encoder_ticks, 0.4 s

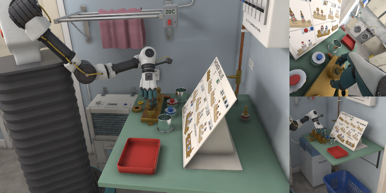R joints 28 1 67 -35 -110 107, 463 -343 64, 0 0 -100, -43 -90 0, 52, tips 15 13 124, 24 80 125, 7 80 125, -10 40 66, -21 39 59. Torso joints 449. Base. Camera 28 -1309 592, 34 84 -43, 91 -41 -7
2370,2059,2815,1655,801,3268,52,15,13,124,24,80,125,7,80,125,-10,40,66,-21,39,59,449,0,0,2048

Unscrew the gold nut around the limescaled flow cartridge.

2355,2057,2838,1643,819,3225,44,15,18,124,23,75,125,7,76,125,-10,40,66,-21,39,59,449,0,0,2048
